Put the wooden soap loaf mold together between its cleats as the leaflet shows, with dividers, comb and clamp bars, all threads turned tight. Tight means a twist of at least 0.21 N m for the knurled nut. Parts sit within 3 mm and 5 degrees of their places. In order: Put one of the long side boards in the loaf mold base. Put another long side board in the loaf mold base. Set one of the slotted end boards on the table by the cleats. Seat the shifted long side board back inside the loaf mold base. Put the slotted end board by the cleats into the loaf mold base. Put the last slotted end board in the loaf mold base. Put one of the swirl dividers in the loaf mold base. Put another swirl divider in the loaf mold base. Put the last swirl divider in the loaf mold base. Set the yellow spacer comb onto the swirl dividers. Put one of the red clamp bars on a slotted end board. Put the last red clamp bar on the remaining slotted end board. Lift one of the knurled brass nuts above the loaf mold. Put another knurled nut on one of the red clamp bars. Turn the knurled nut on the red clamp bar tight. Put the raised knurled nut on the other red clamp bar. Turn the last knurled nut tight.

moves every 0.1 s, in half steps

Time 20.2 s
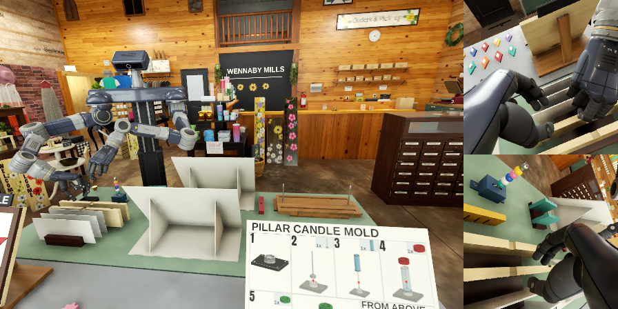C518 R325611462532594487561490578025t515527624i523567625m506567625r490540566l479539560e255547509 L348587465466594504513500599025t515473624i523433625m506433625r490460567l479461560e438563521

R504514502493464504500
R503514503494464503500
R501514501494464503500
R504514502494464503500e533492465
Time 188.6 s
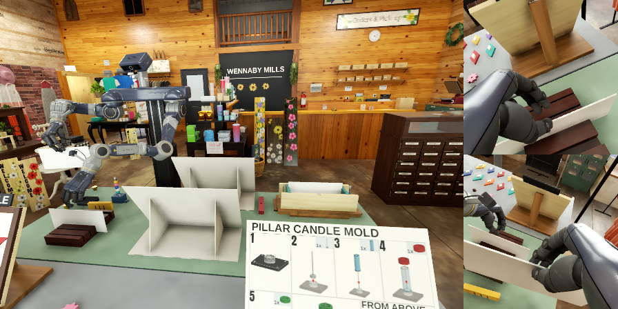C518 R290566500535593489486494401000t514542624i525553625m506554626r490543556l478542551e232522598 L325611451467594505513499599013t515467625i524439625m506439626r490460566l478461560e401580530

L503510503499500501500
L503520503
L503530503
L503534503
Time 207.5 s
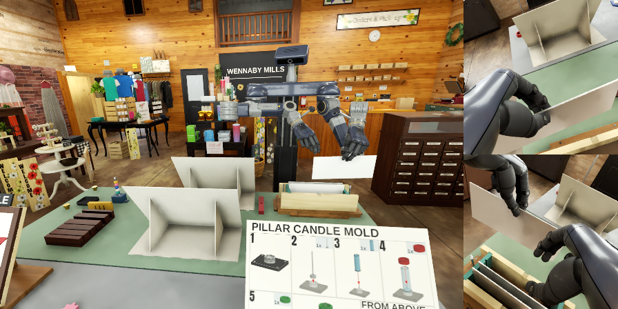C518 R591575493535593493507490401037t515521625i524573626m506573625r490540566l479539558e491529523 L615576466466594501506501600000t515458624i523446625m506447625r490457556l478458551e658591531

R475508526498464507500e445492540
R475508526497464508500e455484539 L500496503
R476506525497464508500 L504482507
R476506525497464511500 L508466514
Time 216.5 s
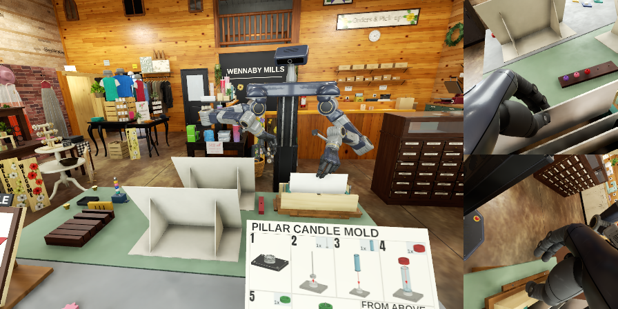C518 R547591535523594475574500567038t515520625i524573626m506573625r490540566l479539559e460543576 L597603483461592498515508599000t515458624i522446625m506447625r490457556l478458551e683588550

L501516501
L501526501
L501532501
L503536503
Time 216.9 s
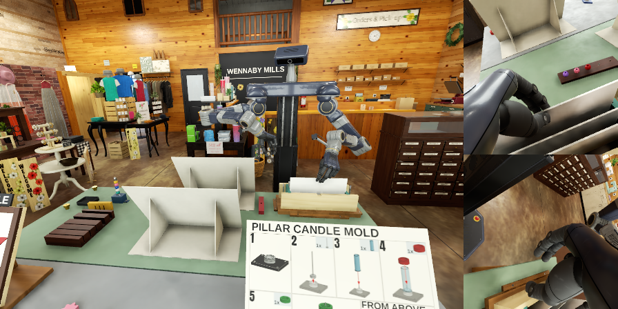C518 R547591536523594475574500567038t515520625i524573626m506573625r490540566l479539559e460543576 L597609483461592498515508599000t515458624i522446625m506447625r490457556l478458551e682590553

L500536503e499506514
L501536501e500504511
L501534501e498504513
L501528501
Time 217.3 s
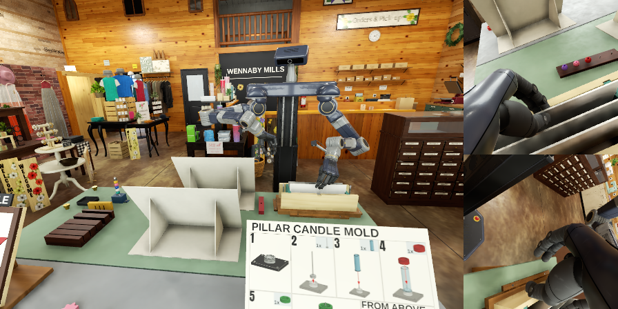C518 R547591535523594475574500567038t515520625i524573626m506573625r490540566l479539559e460543576 L597617483461592498515508599000t515458624i522446625m506447625r490457556l478458551e682591557

L503520503
L501510504
hold
hold
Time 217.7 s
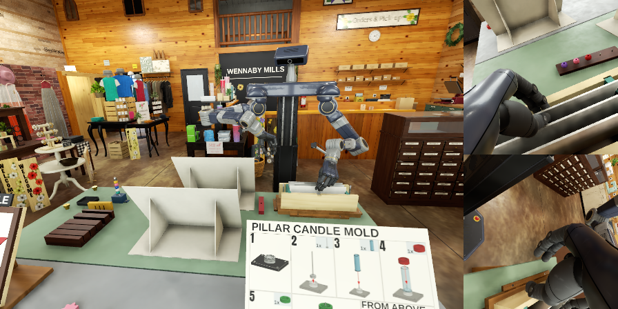C518 R547591536523594475574500567038t515520625i524573626m506573625r490540566l479539559e460543576 L597619483461592498515508599000t515458624i522446625m506447625r490457556l478458551e682592558

Lt501464479i497517492
Lt500472486i498513494m499514492
Lt500490497i498504499m500505498
Lt500501500i496499500m499499500
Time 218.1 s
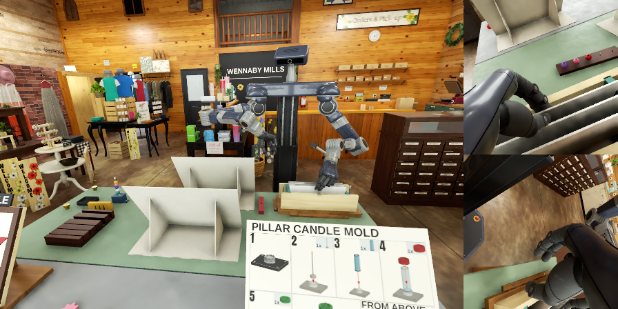C518 R547591536523594475574500567038t515520625i524573626m506573625r490540566l479539559e460543576 L597619483461592498515508599000t515459624i523446625m508447625r490457556l478458551e682592558

Lt500502500i499498500m498498500
Lt500503499i500497499m499497499
Li500497500m499497500
Lt500503500i499497500
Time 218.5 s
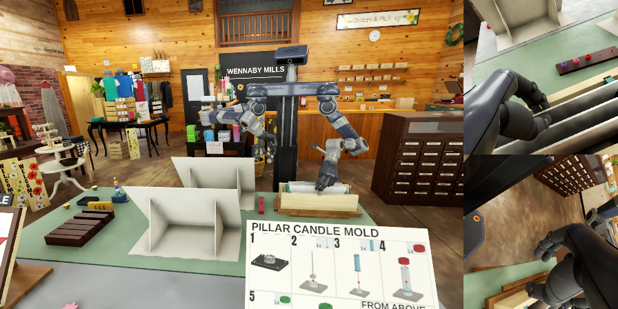C518 R547591535523594475574500567038t515520625i524573626m506573625r490540566l479539559e460543576 L597619483461592498515508599003t516461624i523442625m506443625r490457556l478458551e682592558

Lt499503500i499500500
L501498501i499502500
L501484501t499503500i500503500
L500466500
L493450495500498500500
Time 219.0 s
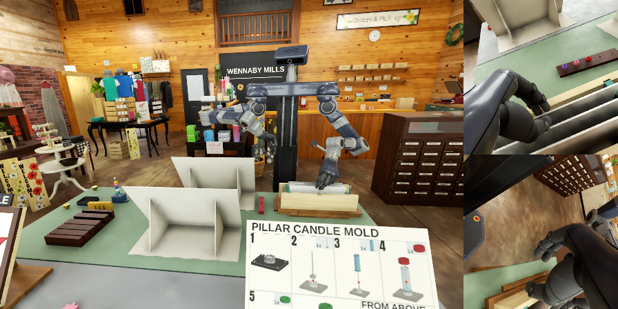C518 R547591536523594475574500567038t515520625i524573626m506573625r490540566l479539559e460543576 L597616483461592498515508599006t515464624i522444625m505442625r490457556l478458551e682591556

L483444488t500506500i500495500m501495500r500502502l500501501
L466454472501498499500t500510501i501488501m501489500r500501504l500501503e476486424
L448466455503496497500r500503505l501503504e463478404
L437476444503494497500r500501506l501502506e450474399
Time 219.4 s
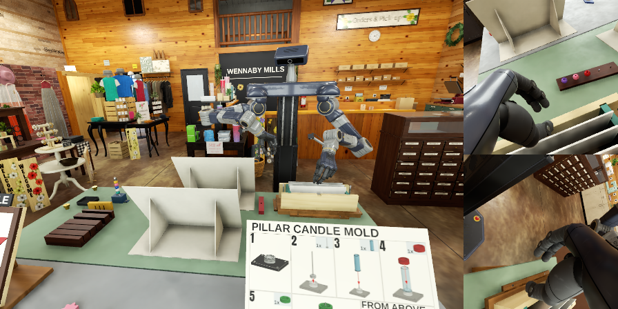C518 R547591536523594475574500567038t515520625i524573626m506573625r490540566l479539559e460543576 L590606477462593499513506599023t515472624i523435626m506434625r490459560l478460554e676588541

L432480441503492497500i501497500l500500503e443468400
L429480441503492497500r500500504l500500503e439462407
L429480441503494497500
L432480441503494497500r500500502
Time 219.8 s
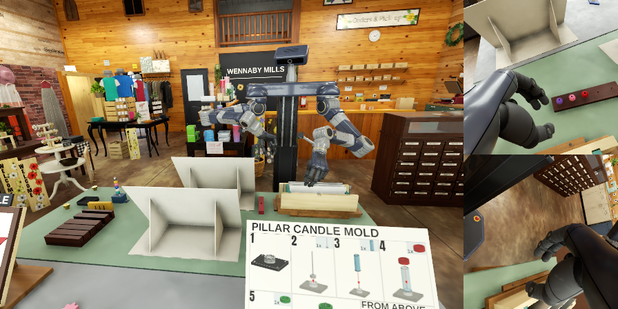C518 R547591535523594475574500567038t515520625i524573626m506573625r490540566l479539559e460543576 L574602463465594501508502600028t515475625i524432626m506432625r490460565l478461558e663580520

L436482445503494497500l501500502
L448486455501494499500
L465492467500496500500
L485496484500498500500
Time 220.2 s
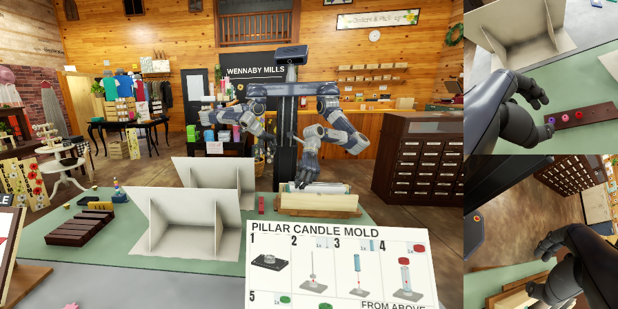C518 R547591535523594475574500567038t515520625i524573626m506573625r490540566l479539559e460543577 L562599453466594502504500600028t515475625i524432626m506432625r490460566l479461560e650573510

hold
L504498502
hold
hold
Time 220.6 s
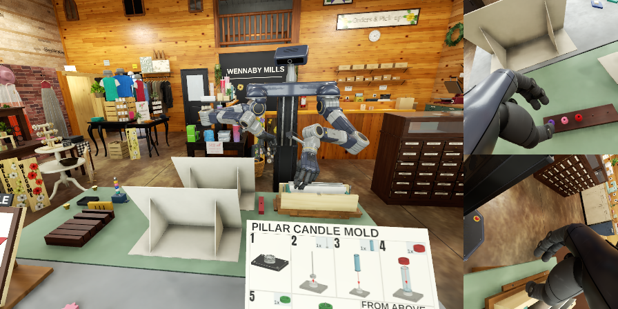C518 R547591536523594475574500567038t515520625i524573626m506573625r490540566l479539559e460543577 L561599452466594501504500600028t515475625i524432626m506432625r490460566l479461560e649572510

hold
L504500502
L506500500
hold
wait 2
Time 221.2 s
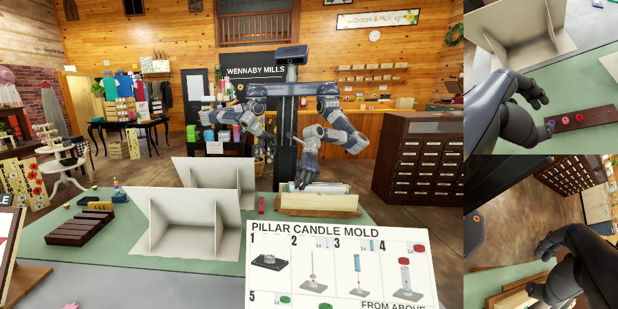C518 R547591536523594475574500567038t515520625i524573626m506573625r490540566l479539559e460543577 L562599452466594501504500600028t515475625i524432626m506432625r490460566l479461560e650573510

B500499500
B500496500
B500491500
B500486500
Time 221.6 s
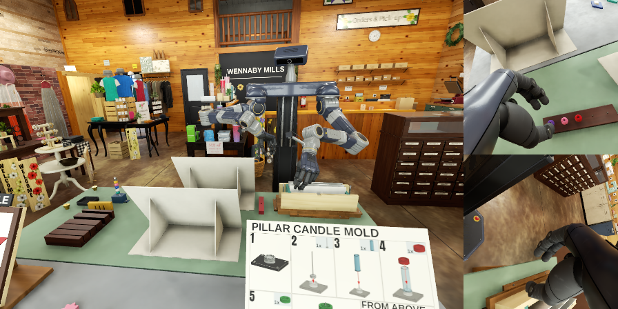C518 R546591536523594475574500567038t515520625i524573626m506573625r490540566l479539559e458543577 L561599452466594501504500600028t515475625i524432626m506432625r490460566l479461560e648573510

B500482500
B500478500
B500473500
B501469500
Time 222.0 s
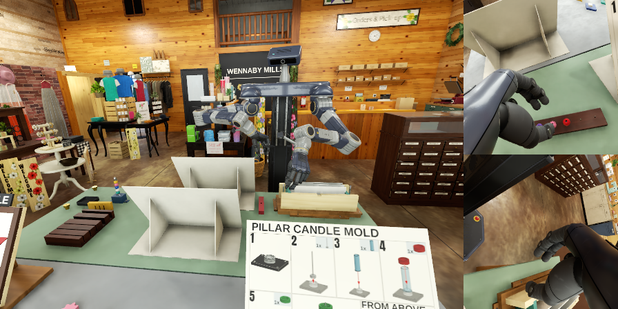C518 R536591537523594475574500567038t515520625i524573626m506573625r490540566l479539559e448543578 L551599453466594501504500600028t515475625i524432626m506432625r490460566l479461560e638573512

B501465500
B500461500
B500457500
B500454500
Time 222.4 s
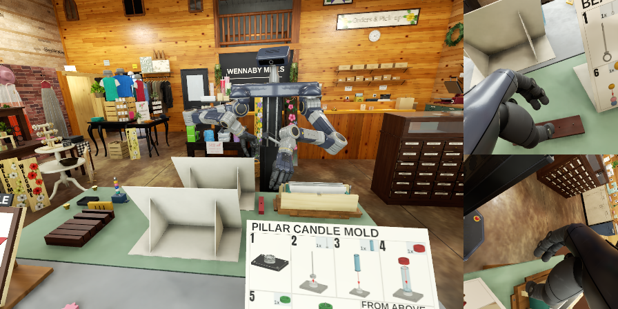C518 R522591538523594475574500567038t515520625i524573626m506573625r490540566l479539559e431543580 L537599454466594501504500600028t515475625i524432626m506432625r490460566l479461560e622573513

B500451500
B501448500
B501445500
B501443500
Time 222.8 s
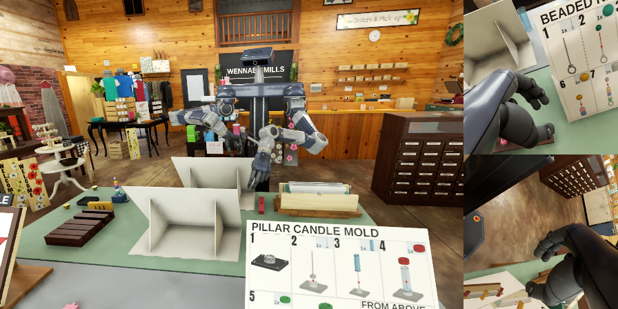C518 R496591541523594475574500567038t515520625i524573626m506573625r490540566l479539559e409543582 L511599458466594501504500600028t515475625i524432626m506432625r490460566l479461560e599573516

B500440500
B500438500
B501437500
B501435500
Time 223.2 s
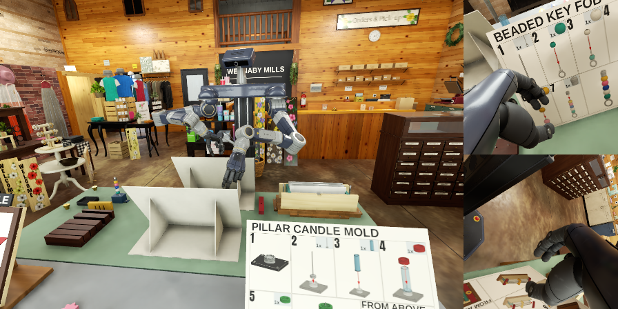C518 R473591544523594475574500567038t515520625i524573626m506573625r490540566l479539559e382543586 L488599460466594501504500600028t515475625i524432626m506432625r490460566l479461560e572573519

B500434500
B500433500
B501433500
B501433500
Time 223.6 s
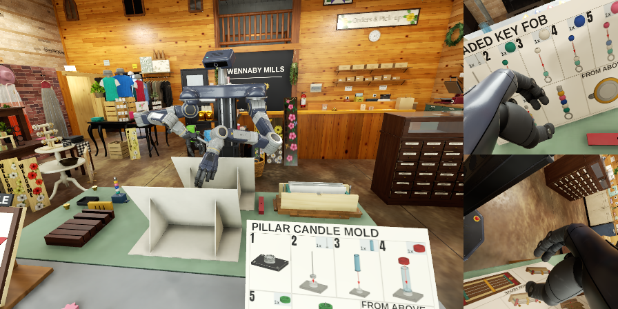C518 R440591548523594475574500567038t515520625i524573626m506573625r490540566l479539559e353543589 L455599464466594501504500600028t515475625i524432626m506432625r490460566l479461560e543573523

B501434500
B500434500
B500434500
B501436500
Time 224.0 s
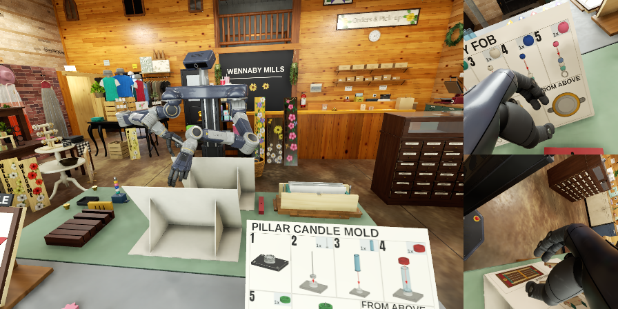C518 R411591552523594475574500567038t515520625i524573626m506573625r490540566l479539559e323543593 L426599468466594501504500600028t515475625i524432626m506432625r490460566l479461560e514573526

B501438500
B500439500
B500441500
B501443500
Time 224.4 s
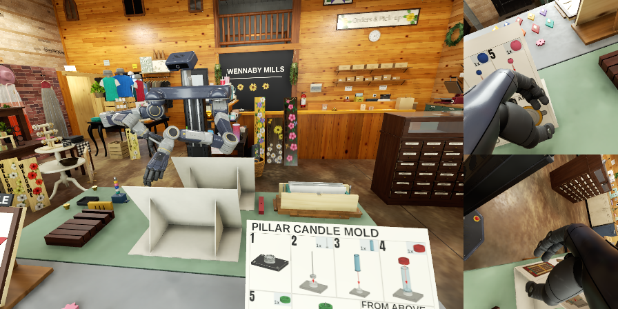C518 R384591555524594475574500567038t515520625i524573626m506573625r490540566l479539559e297543596 L399599471466594501504500600028t515475625i524432626m506432625r490460566l479461560e487573529

B501446500
B500449500
B500452500
B501456500
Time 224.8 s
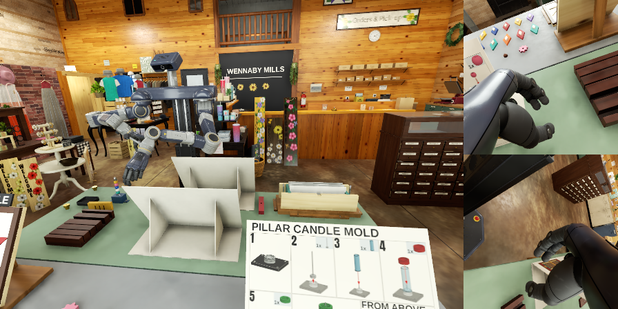C518 R361591557524594475574500567038t515520625i524573626m506573625r490540566l479539559e274543598 L376599474466594501504500600028t515475625i524432626m506432625r490460566l479461560e464573532

B501459500
B500463500
B500467500
B500471499
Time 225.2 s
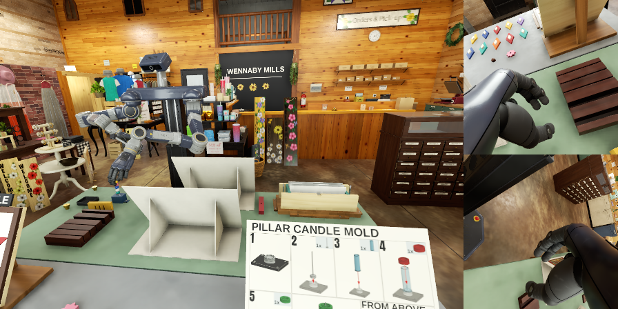C518 R345591559524594475574500567038t515520625i524573626m506573625r490540566l479539559e257543600 L360599475466594501504500600028t515475625i524432626m506432625r490460566l479461560e448573534

B500475500
B500480500
B500484500
B500488500
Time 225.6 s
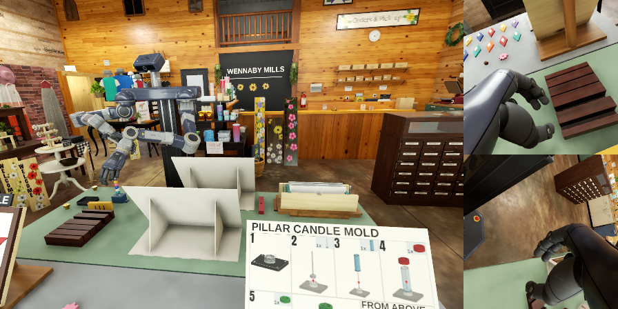C518 R335591561524594475574500567038t515520625i524573626m506573625r490540566l479539559e248543601 L350599477466594501504500600028t515475625i524432626m506432625r490460566l479461560e438573535

B500493500
hold
hold
L503500503
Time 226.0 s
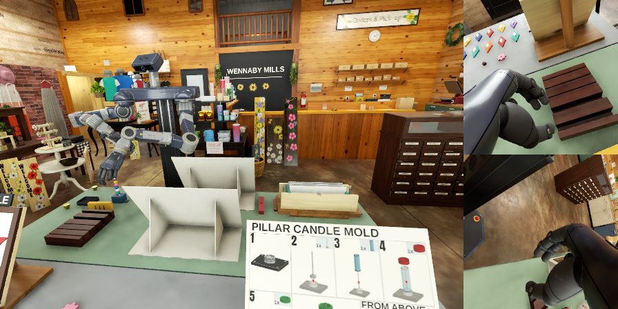C518 R333591561524594475574500567038t515520625i524573626m506573625r490540566l479539559e246543602 L348599477466594501504500600028t515475625i524432626m506432625r490460566l479461560e437573535

L494512511
L484528521
L476546530
L470560538
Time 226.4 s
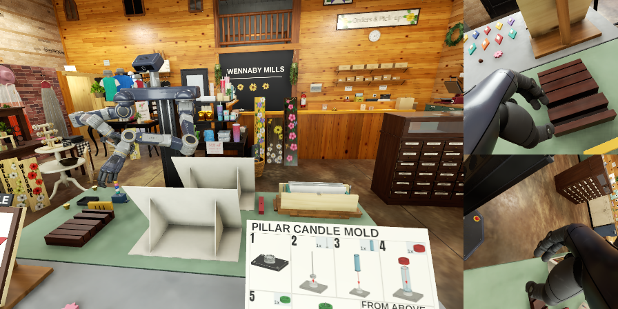C518 R334591561523594475574500567038t515520625i524573626m506573625r490540566l479539559e246543602 L345605480466594501504500600028t515475625i524432626m506431625r490460566l479461560e435576537

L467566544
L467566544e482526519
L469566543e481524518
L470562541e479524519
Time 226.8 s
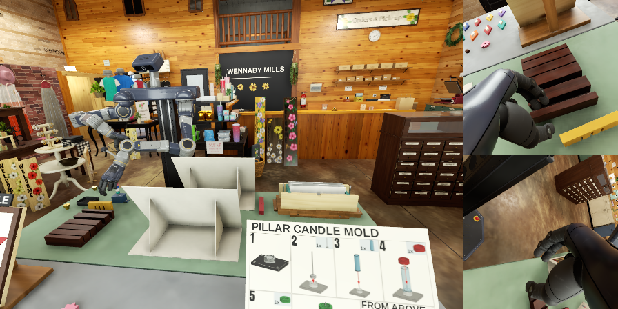C518 R334591561523594475574500567038t515520625i524573626m506573625r490540566l479539559e246543602 L339618488466594501504500600028t515475625i524432626m506432625r490460566l479461560e431582542

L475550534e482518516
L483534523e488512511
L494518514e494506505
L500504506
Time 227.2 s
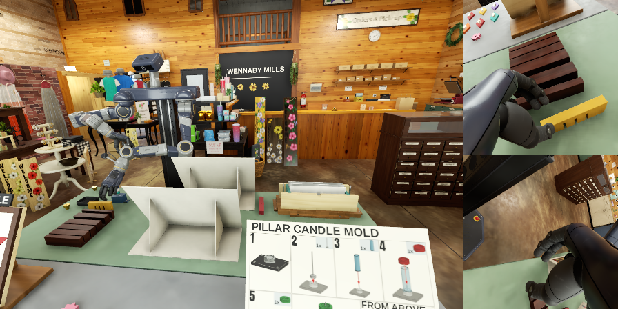C518 R334591561523594475574500567038t515520625i524573626m506573625r490540566l479539559e246543602 L333628495466594501504500600028t515475625i524432626m506432625r490460566l479461560e428586544

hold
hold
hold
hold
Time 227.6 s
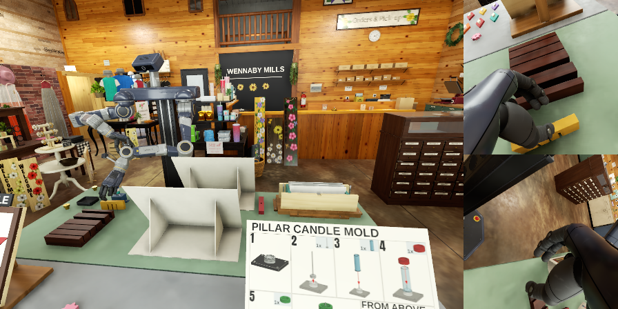C518 R334591561523594475574500567038t515520625i524573626m506573625r490540566l479539559e246543602 L333628495466594501504500600028t515475625i524432626m506432625r490460566l479461560e428585544

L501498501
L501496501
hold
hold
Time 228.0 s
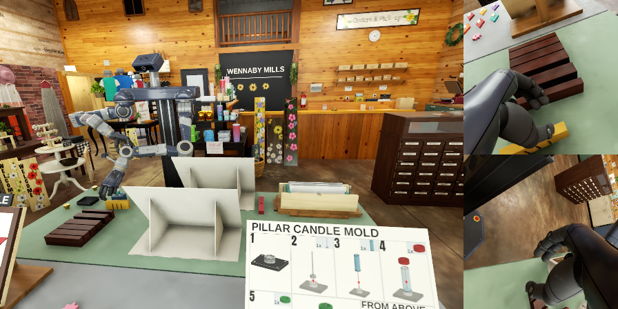C518 R334591561523594475574500567038t515520625i524573626m506573625r490540566l479539559e246543602 L333628495466594501504500600028t515475625i524432626m506432625r490460566l479461560e428585544

hold
L522500507
L545500510
L569500513500498503500
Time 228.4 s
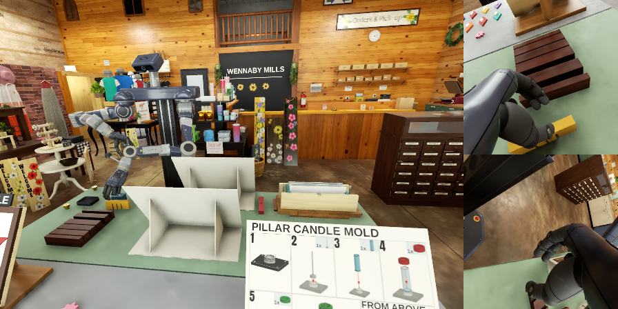C518 R333591561523594475574500567038t515520625i524573626m506573625r490540566l479539559e246543602 L339628496466594501504500600028t515475625i524432626m506432625r490460566l479461560e432587547

L580500516e564522539
L570500514500498500500
L553500511
L528500507
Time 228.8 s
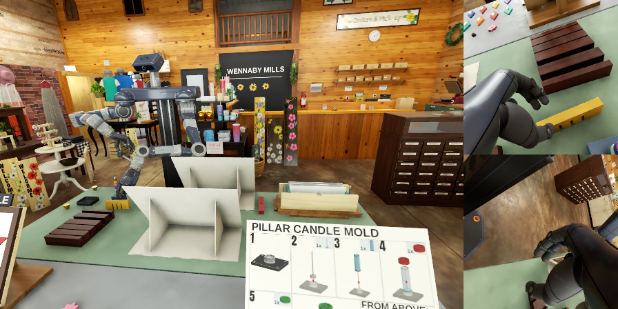C518 R334591561523594475574500567038t515520625i524573626m506573625r490540566l479539559e246543602 L353628498465594501502500600028t515475625i524432626m506432625r490460566l479461560e443592555

L508500503
hold
hold
L503510500
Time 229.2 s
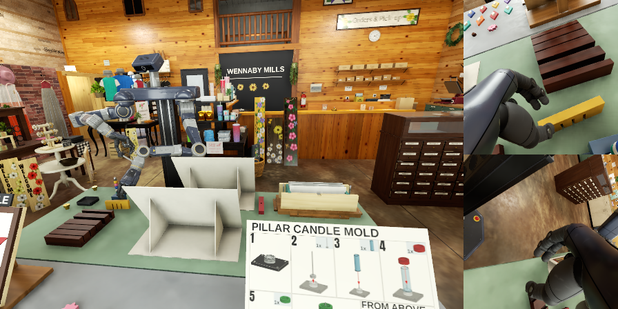C518 R334591561523594475574500567038t515520625i524573626m506573625r490540566l479539559e246543602 L353628498466594501503500600028t515475625i524432626m506432625r490460566l479461560e444592556

L504522502
L503530503
L501532501
L501530501e498502504
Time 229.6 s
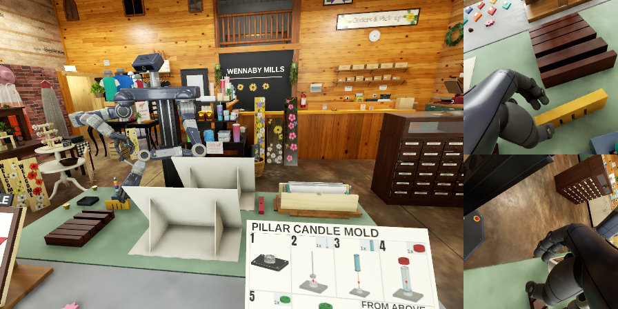C518 R334591561523594475574500567038t515520625i524573626m506573625r490540566l479539559e246543602 L353635498466594501503500600028t515475625i524432626m506432625r490460566l479461560e444594558

L501526501
L503520500
L501514501
L501508501
